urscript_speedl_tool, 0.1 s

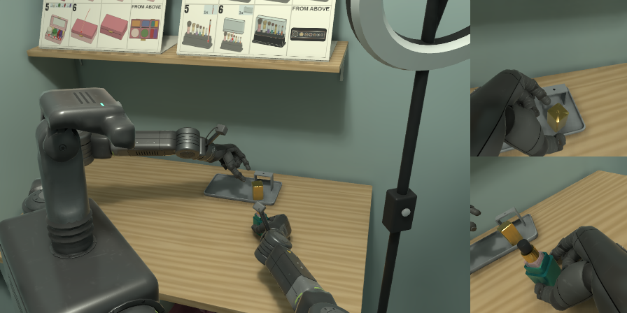R 35 788 990, -51 50 70, 81 0 59, 16, tips 15 26 124, 15 69 125, 7 45 63, -10 43 55, -22 42 51. L -6 699 1135, 59 79 -15, -26 1 -97, 30, tips 15 -16 124, 15 -78 125, 6 -44 74, -10 -40 66, -21 -39 59. Base. Camera 1616, -2 49 87, 100 5 0

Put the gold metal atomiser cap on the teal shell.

speedl(in_tool([0.000, 0.000, 0.000, 0.00, 0.00, 0.00]), a=5) # right
rq_move(252) # right
set_thumb([0.000, 0.000, 0.000]) # right
set_index([0.000, 0.000, 0.000]) # right
set_middle([0.000, 0.000, 0.000]) # right
set_ring([0.000, 0.000, 0.000]) # right
set_little([0.000, 0.000, 0.000]) # right
speedl(in_tool([-0.024, -0.044, 0.020, 0.36, 0.25, -0.57]), a=5) # left
rq_move(175) # left
set_thumb([0.000, 0.000, 0.000]) # left
set_index([0.000, 0.000, 0.000]) # left
set_middle([0.000, 0.000, 0.000]) # left
set_ring([0.000, 0.000, 0.000]) # left
set_little([0.000, 0.000, 0.000]) # left
set_base([0.000, 0.000, 0.00])
